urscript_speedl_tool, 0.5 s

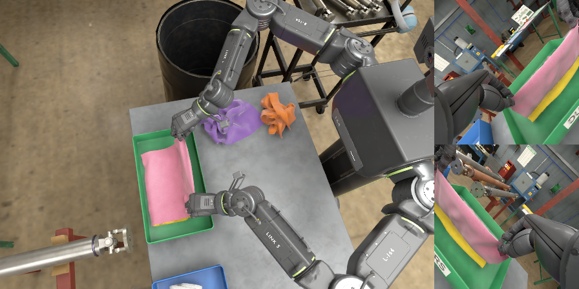R -72 834 354, -22 97 -12, -85 -25 -46, 0, tips 14 31 105, 19 42 105, 3 42 104, -11 38 102, -24 40 92. L -21 834 139, -25 97 1, 97 25 -2, 0, tips 13 -33 105, 18 -44 106, 3 -41 105, -11 -38 102, -23 -40 92. Base. Camera 1809, 5 93 37, 100 -6 0

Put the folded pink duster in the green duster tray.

speedl(in_tool([-0.024, 0.070, 0.059, -0.07, 0.00, 0.00]), a=5) # right
rq_move(255) # right
set_thumb([0.000, 0.000, 0.000]) # right
set_index([0.000, 0.000, 0.000]) # right
set_middle([0.000, 0.000, 0.000]) # right
set_ring([0.000, 0.000, 0.000]) # right
set_little([0.000, 0.000, 0.000]) # right
speedl(in_tool([-0.021, -0.072, 0.059, 0.08, 0.00, 0.00]), a=5) # left
rq_move(255) # left
set_thumb([0.000, 0.000, 0.000]) # left
set_index([0.000, 0.000, 0.000]) # left
set_middle([0.000, 0.000, 0.000]) # left
set_ring([0.000, 0.000, 0.000]) # left
set_little([0.000, 0.000, 0.000]) # left
set_base([0.000, 0.000, 0.000])
